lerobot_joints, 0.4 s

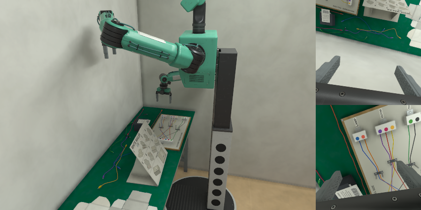R joints -19 45 -5 115 40 -86 -58, 354 -417 195, 1 0 -100, -98 19 -1, 110. L joints 116 32 -94 97 113 -97 65, 565 117 711, 0 0 -100, 0 100 0, 110. Torso joints 896. Base. Camera -11 1411 990, 20 -89 -41, -98 -21 -3
{"right_j1.pos": -19.0, "right_j2.pos": 45.4, "right_j3.pos": -4.8, "right_j4.pos": 115.2, "right_j5.pos": 39.9, "right_j6.pos": -85.6, "right_j7.pos": -57.9, "right_grip.pos": 100, "left_j1.pos": 115.5, "left_j2.pos": 32.1, "left_j3.pos": -93.8, "left_j4.pos": 96.5, "left_j5.pos": 112.6, "left_j6.pos": -97.3, "left_j7.pos": 65.2, "left_grip.pos": 100, "t1.pos": 896.3, "forward.pos": 0.0, "left.pos": 0.0, "turn_left.pos": 0.0}

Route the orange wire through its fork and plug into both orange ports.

{"right_j1.pos": -19.6, "right_j2.pos": 45.5, "right_j3.pos": -4.5, "right_j4.pos": 115.8, "right_j5.pos": 39.7, "right_j6.pos": -85.5, "right_j7.pos": -57.7, "right_grip.pos": 100, "left_j1.pos": 115.8, "left_j2.pos": 32.5, "left_j3.pos": -93.6, "left_j4.pos": 97.3, "left_j5.pos": 112.7, "left_j6.pos": -97.2, "left_j7.pos": 65.6, "left_grip.pos": 100, "t1.pos": 896.3, "forward.pos": 22.1, "left.pos": -17.3, "turn_left.pos": 1.8}
